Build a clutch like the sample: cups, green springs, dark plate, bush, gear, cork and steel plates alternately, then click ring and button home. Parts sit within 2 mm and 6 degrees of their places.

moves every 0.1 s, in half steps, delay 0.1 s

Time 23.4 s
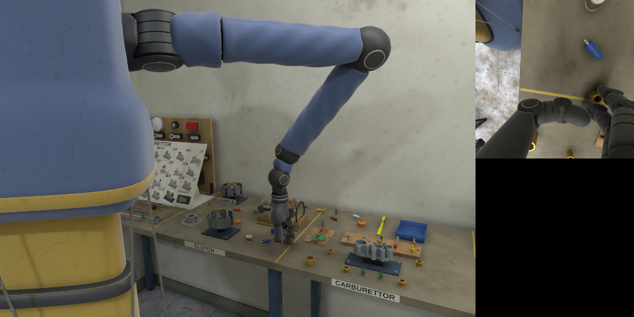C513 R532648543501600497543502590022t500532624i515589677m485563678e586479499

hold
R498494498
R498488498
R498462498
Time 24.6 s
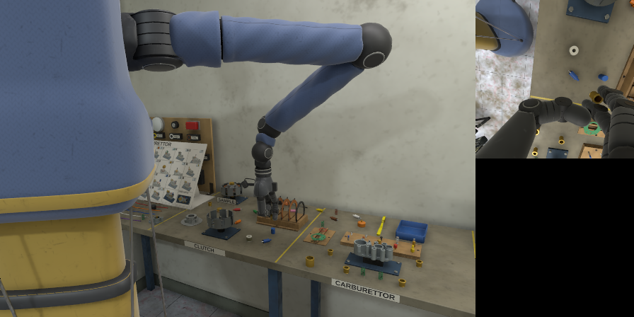C513 R516625553501600497541502591022t500532625i515589677m485564678e586477502

R411474550
R411472550500496500500
R411474552
R411474554500496500500
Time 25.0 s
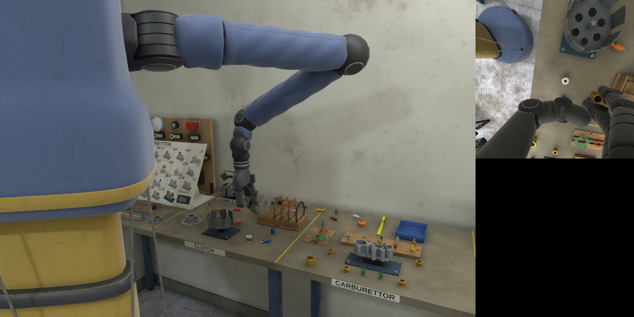C513 R497620564502600497539502592021t500532625i515589677m485564678e580481526

R415476550
R441488533500498500500e475524552
R470500515e492536510
R486506504e500542488
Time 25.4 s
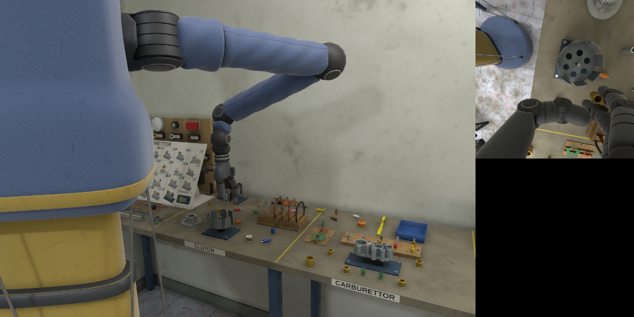C513 R480616575502600497537502593021t500532625i515589677m485564678e571485546

R486506504e500546486
R484508506e498552484
R484508508500498500500e498554482
R484506508e496552482
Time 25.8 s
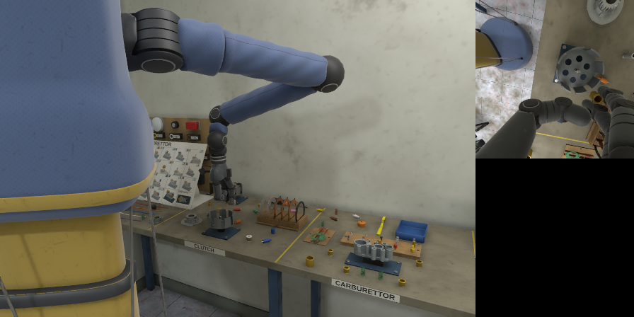C513 R477618576502600497537502593022t500532625i515589677m485564678e570495545

R484506506e494550484
R486512504e494544486
R492528502e496528492
R496538500e496516496
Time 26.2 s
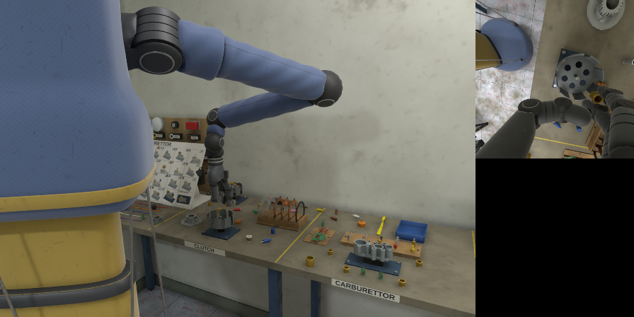C513 R474621578502600497536502593021t500532625i515589677m485564678e568506543

R496526498e500506496
hold
hold
hold
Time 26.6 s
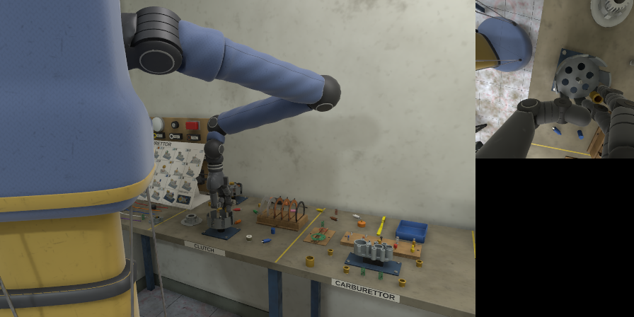C513 R474627578502600497536502593022t500532625i515589677m485564678e567509543

R498512498
R498526496
R498532496
R498534498
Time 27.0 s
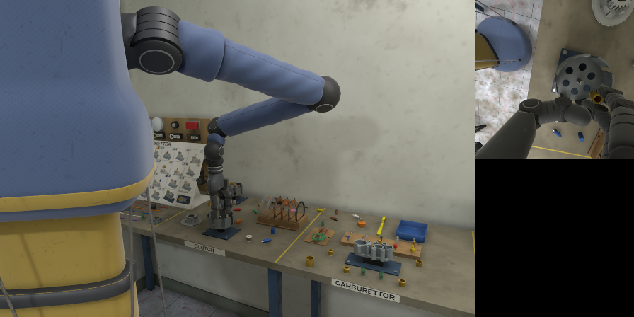C513 R474630578502600497536502593021t500532625i515589677m485564678e567510543

R496528498
R496520496
R498508496
R498500498
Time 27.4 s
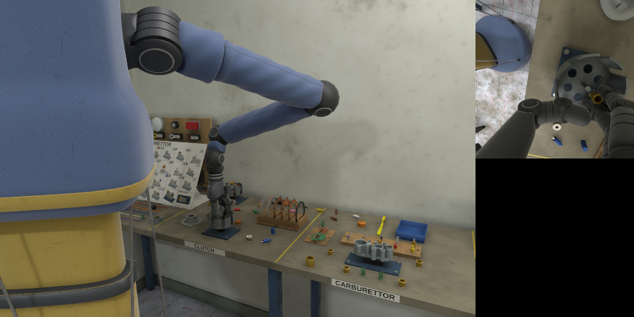C513 R474636578502600497536502593021t500532625i515589677m485564678e566514543

hold
hold
hold
R496498500
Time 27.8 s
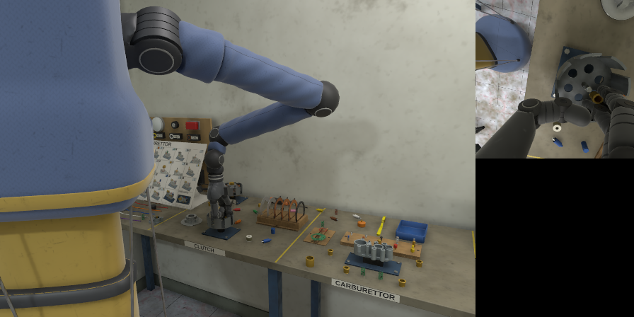C513 R474637578502600497536502593022t500532625i515589677m485564678e566514543

R494500502
hold
R498500500
R498498498
